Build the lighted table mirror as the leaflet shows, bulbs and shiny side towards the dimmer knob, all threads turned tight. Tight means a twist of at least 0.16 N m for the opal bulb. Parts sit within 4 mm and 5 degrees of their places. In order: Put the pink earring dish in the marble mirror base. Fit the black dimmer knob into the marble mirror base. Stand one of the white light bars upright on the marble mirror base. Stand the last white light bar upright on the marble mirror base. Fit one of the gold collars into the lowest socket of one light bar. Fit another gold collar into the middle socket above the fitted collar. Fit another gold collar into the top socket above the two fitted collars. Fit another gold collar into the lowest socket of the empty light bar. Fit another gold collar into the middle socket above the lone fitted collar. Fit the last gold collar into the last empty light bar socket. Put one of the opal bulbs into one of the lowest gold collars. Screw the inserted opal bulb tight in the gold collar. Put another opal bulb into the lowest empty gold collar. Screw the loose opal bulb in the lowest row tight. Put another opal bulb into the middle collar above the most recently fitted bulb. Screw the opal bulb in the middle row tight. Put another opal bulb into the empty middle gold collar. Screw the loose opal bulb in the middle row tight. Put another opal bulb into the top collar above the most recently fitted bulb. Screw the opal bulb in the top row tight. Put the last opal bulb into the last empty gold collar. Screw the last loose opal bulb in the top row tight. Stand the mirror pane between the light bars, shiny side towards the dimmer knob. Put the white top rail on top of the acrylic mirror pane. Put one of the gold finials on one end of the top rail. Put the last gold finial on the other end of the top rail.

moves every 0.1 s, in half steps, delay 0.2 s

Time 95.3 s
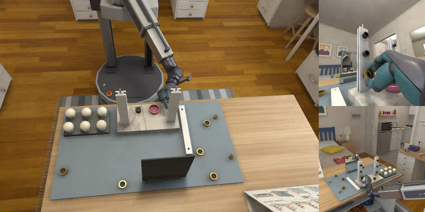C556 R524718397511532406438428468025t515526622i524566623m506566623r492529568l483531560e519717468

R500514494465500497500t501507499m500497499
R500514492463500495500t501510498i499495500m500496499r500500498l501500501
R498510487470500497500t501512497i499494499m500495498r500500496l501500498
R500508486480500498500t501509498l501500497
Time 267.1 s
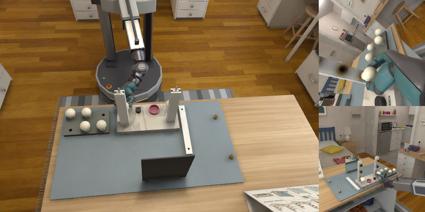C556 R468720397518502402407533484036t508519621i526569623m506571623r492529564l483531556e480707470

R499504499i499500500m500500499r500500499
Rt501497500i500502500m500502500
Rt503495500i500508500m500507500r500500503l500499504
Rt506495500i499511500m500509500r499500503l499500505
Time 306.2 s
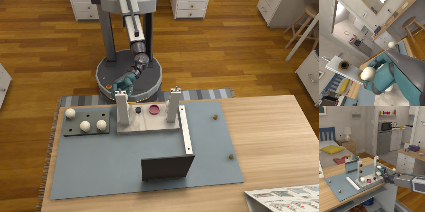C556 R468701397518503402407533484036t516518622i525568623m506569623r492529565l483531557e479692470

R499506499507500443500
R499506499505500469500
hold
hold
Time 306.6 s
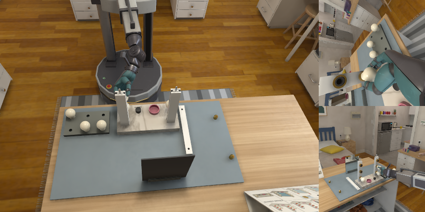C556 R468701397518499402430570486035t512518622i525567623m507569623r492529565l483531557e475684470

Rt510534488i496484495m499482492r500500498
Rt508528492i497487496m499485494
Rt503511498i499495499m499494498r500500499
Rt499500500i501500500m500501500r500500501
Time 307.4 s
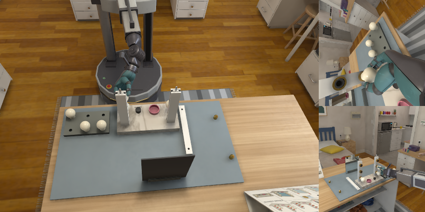C556 R468701397518499402430570486040t511515622i525569623m507571623r492529566l483531557e475684470

Rt501496499i500509500m500507500r500500503l500500502
Rt503495500i499511500m500509500r500500505l499500508
Rt503498501r499502508l499500506
Rt502502501i499504500r499502506l499501508
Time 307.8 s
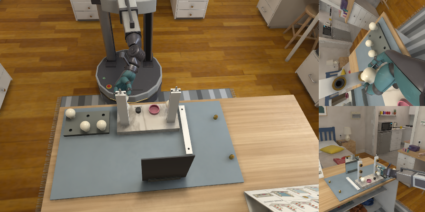C556 R468701397518499402430570487051t512511621i525577623m507578623r492529568l483531559e475684470

Rr499502506
Rt501503500i499501500r500501505l500501506
Rr500501503
Rl500500503
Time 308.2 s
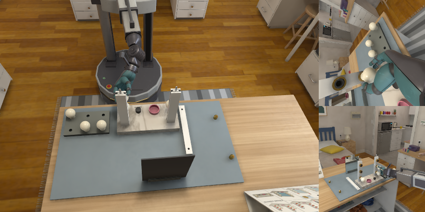C556 R468701397518499402430570487053t514513622i524581623m507581623r491531576l482532568e475684470

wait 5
R497502497
hold
hold
hold
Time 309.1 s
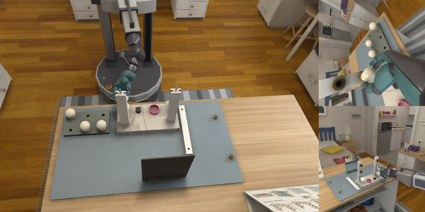C556 R468701397518499402430570487052t515514622i524581623m507581623r492532578l482532570e475684470

R495504520t500497500i500503500m500503500
R488502541499500501500t500494500i500506500m500507500
R476490543492496514500t500491500i500509500m500509500
R464480532487492529500
R459472511481486543500
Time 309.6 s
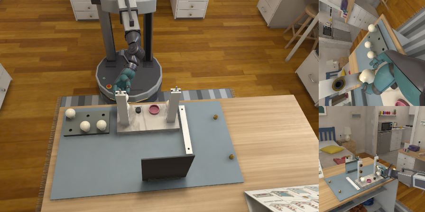C556 R466701403518498402429569485061t515510622i524585623m507585623r492532578l482532570e473684478

R462468494479480554500
R471470484482478560500
R475474479485480560500
R477478478487480560500
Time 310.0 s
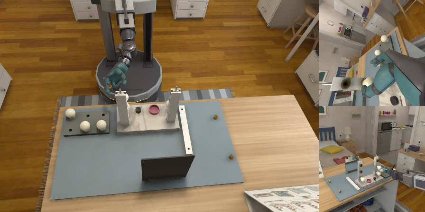C556 R459694405532494405413538468071t515505622i524591623m507590623r492532578l482532570e463688481

R477480478490482560500
R477482475492484561500
R477484472492484564500
R478486471490484565500
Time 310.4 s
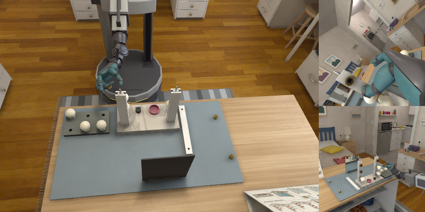C556 R454689401545504411411493454071t515505622i524591623m507590623r492532578l482532570e453689478

R484490471493484565500
R489496471495482567500
R492502470495482567500
R496510469495480567500
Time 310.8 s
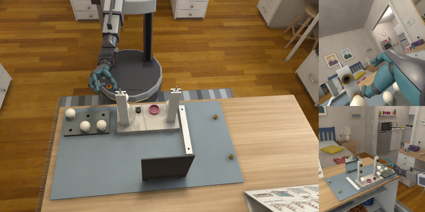C556 R450686396549523416431451446071t515505622i524591623m507590623r492532578l482532570e442689471

R499516469497476567500
R501520467500474566500
R501522467503472566500
R502526469507468565500
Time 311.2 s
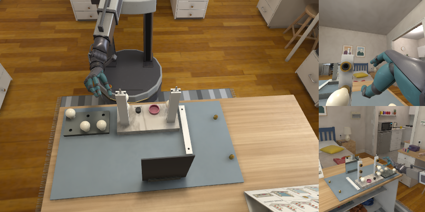C556 R449688389545545423473424440071t515505622i524591623m507590623r492532578l482532570e433687463

R499528469512466563500
R498532468519464562500
R498534468524464559500
R494536469532466553500
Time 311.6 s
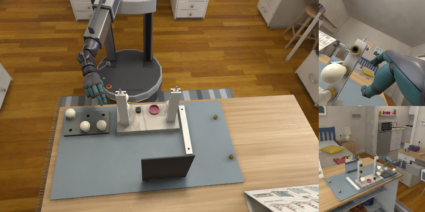C556 R449694383534568436524427436071t515505622i524591623m507590623r492532578l482532570e425679450

R489536471539470546500
R487534473545476540500
R487534476546484536500
R485530481548490534500
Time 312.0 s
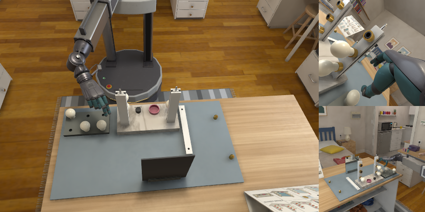C556 R447702378517591463562461432071t515505622i524591623m507590623r492532578l482532570e423669431

R484528482545496531500
R485532486532500522500
R491538492519500512500
R497536497
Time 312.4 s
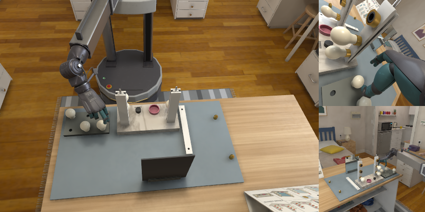C556 R443708375495600495571500430071t515505622i524591623m507590623r492532578l482532570e426663414

R500528497
R500518497
hold
hold
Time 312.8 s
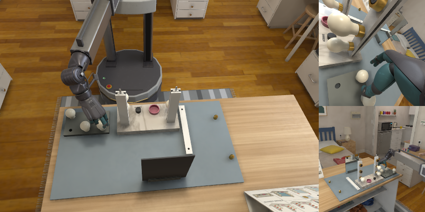C556 R443715375492600501571506430071t515505622i524591623m507590623r492532578l482532570e427667412

hold
R500526497t500503500i500497500m500497500
R501548496499500501500t500505500i500495500m500495500
R503556497i500494500
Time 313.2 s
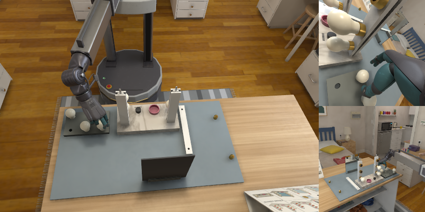C556 R443717375492600500571506430070t515505622i524590623m507590623r492532578l482532570e427669412

R501550499t500503500i500493500m500495500
R499530499t500502500i500493500m500495500
Rt500502500i500493500m500495500
Rt500503500i500494500m500494500
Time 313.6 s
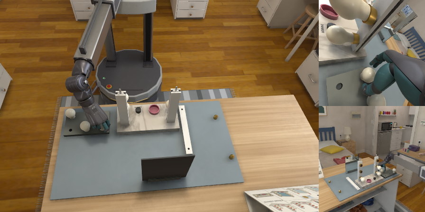C556 R443726375491600500571506430058t515510622i524581623m507583623r492532578l482532570e428677412

R500504497t500503500i500495500m500494500
Rt500504500i500495500m500494500
Rt500504500i500496500m500494500
Rt500504500i500496500m500494500
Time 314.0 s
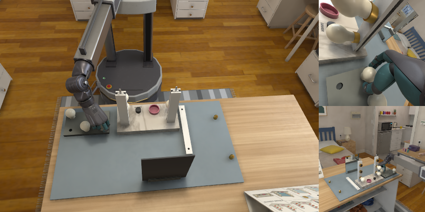C556 R443726374491600500571506430047t515514622i524574623m507576623r492532578l482532570e428677412

Rt500504500i500497500m500494500
Rt500499500i500496500m500494500
Ri500496500m500499499
Rt500507499i500499500m499497499
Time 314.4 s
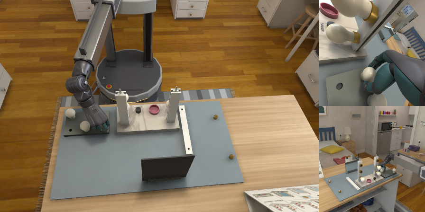C556 R443726374491600500571506430040t515515622i524571623m507570624r492532578l482532570e428677412

Rt501518497i499497500m499494498r500499496l501500497
Rt502526494i499493499m499489497l502499496
Ri499490498m500488496r500499496
R499500499t501525493i499487497m500485495r500499496l502500496
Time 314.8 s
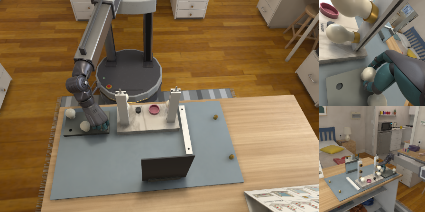C556 R443726374491600500571506430037t515518622i524570623m506570623r492531576l482532568e428677412

R499482499m500485495r500499496l501500496
R500460503500498500500r500499496l501499496
R496444524499486499500r500499496l501499496
R493436548496474499500t502526493r500499496l501500496
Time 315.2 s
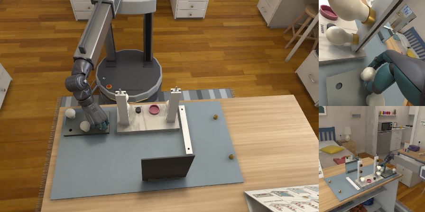C556 R443721375491600499571506430036t515518622i524568623m506569623r492530572l483531563e427673412

R495444575490462496500r500499496
R500458591484452496500r500499496l500500498
R507470592477450495500i498490498r500500496l500500498
R516478584474454495500
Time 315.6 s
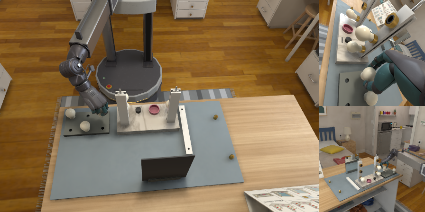C556 R442709390494599489587500451036t515518622i524568623m506569623r492528567l484531558e423663425

R527484576472458495500
R536488567466464495500i499489498r500500497
R547492558463470495500
R556498548459474497500
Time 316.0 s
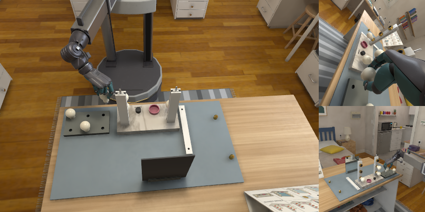C556 R448704406504594466598490482036t515518622i524569623m506569623r492529565l483531557e423662444

R565502539455476498500
R576502533452480501500
R590504527442480506500
R602506523434480509500
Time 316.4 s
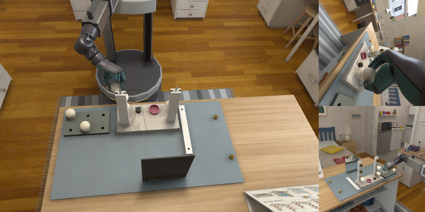C556 R463702414512578438599487504036t515518622i524568623m506569623r492528564l483531556e432667461

R612506515430484516500
R616506511428490520500
R615508507431496523500
R609508507438504527500
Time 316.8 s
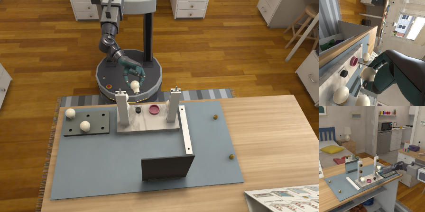C556 R487701418515539409598505518036t515518622i524568623m506569623r492528564l483531556e452677477

R603508507447508530500
R596508509456510532500
R589512508464510535500
R579512504471508533500
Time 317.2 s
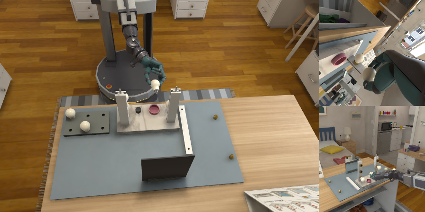C556 R510701419505502400595532506036t515518622i524568623m507569623r492528564l483531556e475685487

R556510487482504525500
R532508472492502514500
R513504469
R504502473
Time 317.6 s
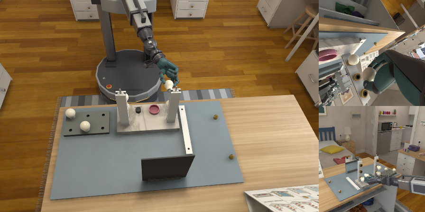C556 R522702417501488401587549495036t515518622i524568623m507569623r492528564l483531556e490688487

R500500483
hold
hold
hold
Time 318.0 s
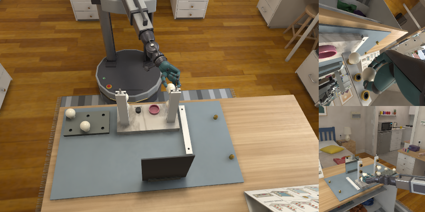C556 R523702414502488401587550495036t515518622i524568623m507569623r492528564l483531556e491689483

R498502482500498500500
R498500465
R499500463500498500500
R499500472
R499502477m499487496
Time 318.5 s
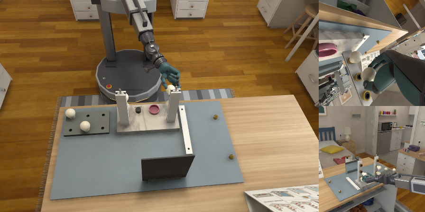C556 R523702410503488401587550496036t515518622i524568623m507569623r492528564l483531556e491689478

R499500480503500500500
R498498484506500500500
R498496487507500501500
R498498490506500500500
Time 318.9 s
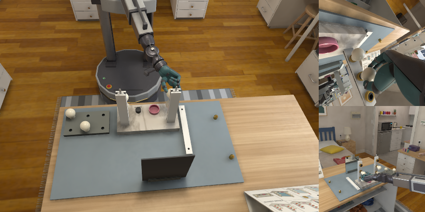C556 R524701405503489401587550497036t515518622i524569623m506569623r492528564l483531556e491688474

R498500493503500500500
hold
hold
R499504499502498480500
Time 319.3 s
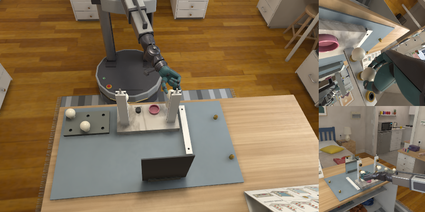C556 R524700404503492400586550499036t515518622i524569623m506569624r492528564l483531556e491686473

R499504499503496456500
R500502497504498438500
R501500496507502426500
R500500497506502415500
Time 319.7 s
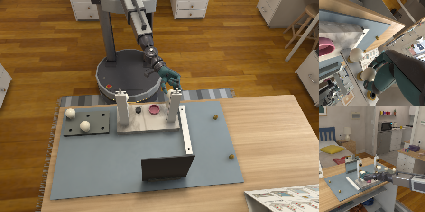C556 R524701404503493400595531501036t514518622i524569623m506569624r492528564l483531556e488691473

R499498499507504402500
R496498499509504395500
R496500499507504391500
R496500502507504391500
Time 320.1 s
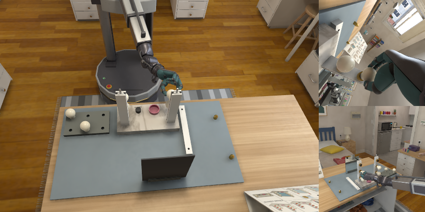C556 R524700404498500400594465498036t514518622i524568623m506569624r492528564l483531556e490704473

R496500502507504391500
R494500500507504391500
R494502500507504391500t504526493i498488497
R493502502507502391500
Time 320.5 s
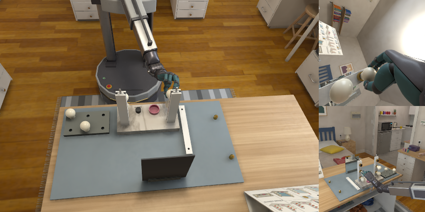C556 R523700405499508400539408492036t514518622i524568623m506569624r492528564l483531556e502714474

R492504500509502392500
R493504499509502392500
R496504499510502391500
R494504497511502392500
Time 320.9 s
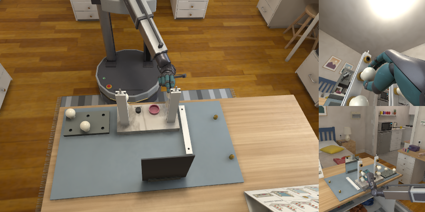C556 R522700405507514401461409485036t515518622i524568623m506569624r492528564l483531556e516713475

R494506497513502391500
R497506497513502391500
R497506497511502392500
R497508497511502392500
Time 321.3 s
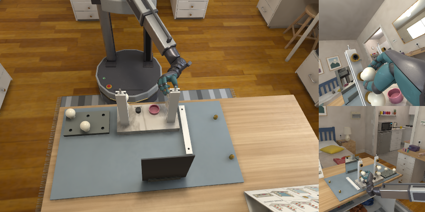C556 R522700405518512402407468479036t515518622i524568623m506569624r492528564l483531556e524701475

R496508499511502392500
R499508499513502396500
R499508499513500399500
R500506500510500413500
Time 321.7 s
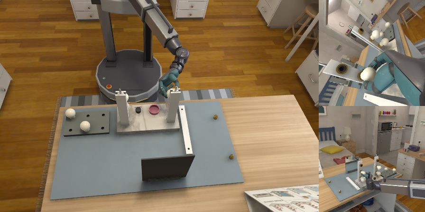C556 R522701405523503403414547481036t515518622i524568623m506569624r492528564l483531556e521687475

R499504499508500433500
R500504497505498457500
R499504499502498483500
R497502500503500497500
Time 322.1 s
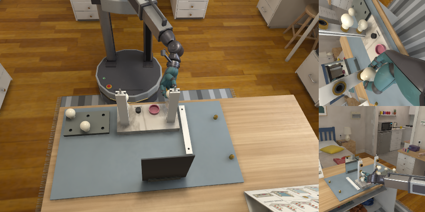C556 R522701405522495403455588485036t515518622i524569623m506569624r492528564l483531556e513681475

hold
hold
hold
Rt502516497i499493499m500491497r500500499
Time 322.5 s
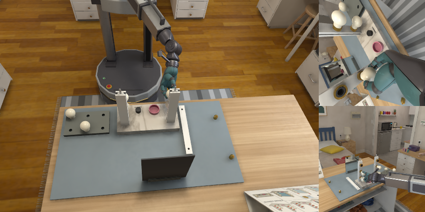C556 R522701405523495403459590486036t515518622i524569623m506569624r492528564l483531556e513680475

Rt500503500i500499500m500499500r500500499
Rt500499500i500501500m500501500r499500500
R499504499500500503500r499500500
R500502500501506520500t500499500m500500499r500500499
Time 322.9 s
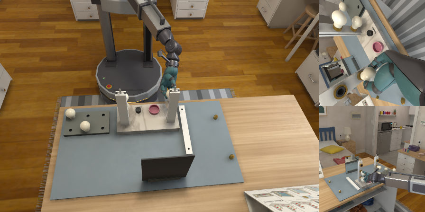C556 R522701405523495403458590486038t515517622i524570623m506570624r493528564l483531556e513680475

R500500503498510542500i500501500m500501500r500500499
R499500507493508568500t500496500i500504500m500504500
R497498511491504588500t500495500i500509500m500510499r500501505l500501504
R496498513490502601500t500497500i500509500l500500505
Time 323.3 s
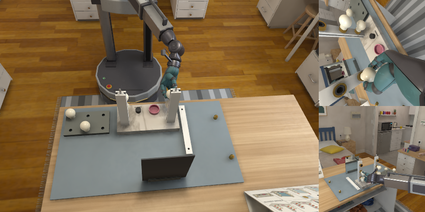C556 R522701406519498402439578487042t515515622i524572623m506572624r492528564l483531556e520684476

R496500513490500606500t500501500i500505500m500505499l499501509
R499500507489500608500t500503500r499502508l500500505
R501500501486500608500l500500506
R501502499487500606500m500499500r499502506l500500505
